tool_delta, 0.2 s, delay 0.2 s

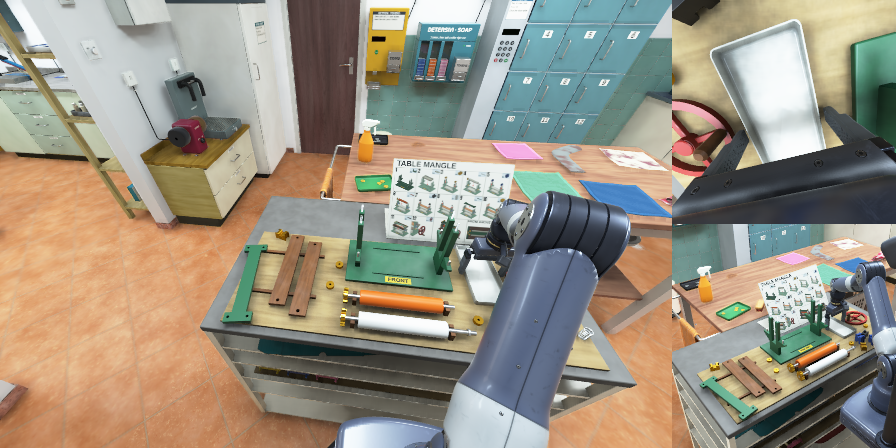R 449 629 499, 0 100 0, -100 0 8, 110. Base. Camera 662, 0 66 75, 100 0 0

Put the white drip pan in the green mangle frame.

R500500502500500500482 B500500500
